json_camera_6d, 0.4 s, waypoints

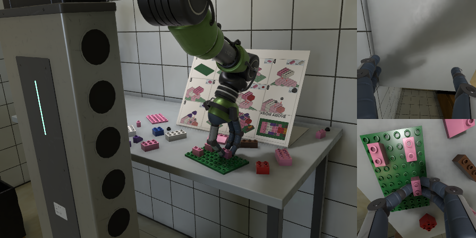R 131 85 908, 11 93 36, 82 -29 49, 11, tips 0 -14 144, 12 13 147, -12 15 146. L -354 -256 1478, 6 95 31, -62 27 -74, 126, tips 0 75 145, 12 -74 147, -12 -74 147. Base. Camera 1138, -6 -95 -31
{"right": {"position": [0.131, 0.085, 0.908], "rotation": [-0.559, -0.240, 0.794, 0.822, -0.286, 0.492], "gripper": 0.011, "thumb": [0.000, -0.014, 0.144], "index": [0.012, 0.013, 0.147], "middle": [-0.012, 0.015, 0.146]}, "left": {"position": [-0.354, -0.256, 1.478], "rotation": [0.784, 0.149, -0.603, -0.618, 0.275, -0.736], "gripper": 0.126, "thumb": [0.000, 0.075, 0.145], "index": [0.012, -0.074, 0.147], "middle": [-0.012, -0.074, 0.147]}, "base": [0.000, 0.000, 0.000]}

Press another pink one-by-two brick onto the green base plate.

{"right": {"position": [0.133, 0.067, 0.901], "rotation": [-0.559, -0.240, 0.794, 0.822, -0.286, 0.492], "gripper": 0.025, "thumb": [0.000, -0.024, 0.145], "index": [0.012, 0.024, 0.147], "middle": [-0.012, 0.024, 0.147]}, "left": {"position": [-0.355, -0.255, 1.478], "rotation": [0.784, 0.149, -0.602, -0.618, 0.276, -0.736], "gripper": 0.126, "thumb": [0.000, 0.075, 0.145], "index": [0.012, -0.074, 0.147], "middle": [-0.012, -0.074, 0.147]}, "base": [0.000, 0.000, 0.000]}
